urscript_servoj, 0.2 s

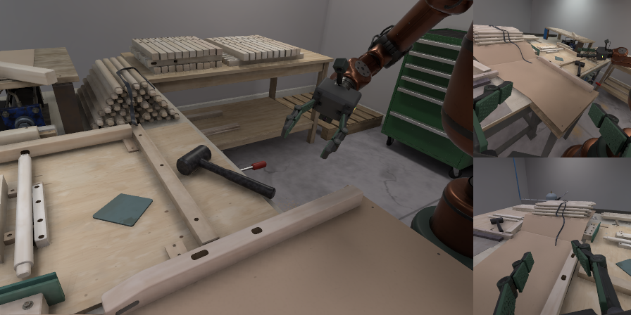R joints -55 14 26 127 -94 10 -65, 279 -524 1004, 92 -30 -25, -24 -94 24, 78. L joints 29 39 -15 107 109 -76 125, 520 70 1071, -9 -94 -33, -99 11 -3, 138. Torso joints 486. Camera 855 -529 1285, -83 -20 -51, -26 96 4
servoj([-0.9592, 0.2480, 0.4591, 2.2232, -1.6377, 0.1770, -1.1415]) # right
rq_move(112) # right
servoj([0.5012, 0.6875, -0.2559, 1.8690, 1.9104, -1.3202, 2.1766]) # left
rq_move(0) # left
set_torso([0.486])

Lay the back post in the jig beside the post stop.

servoj([-0.8747, 0.0045, 0.4026, 2.1306, -1.3831, 0.1469, -1.5809]) # right
rq_move(114) # right
servoj([0.5011, 0.6866, -0.2560, 1.8654, 1.9114, -1.3214, 2.1732]) # left
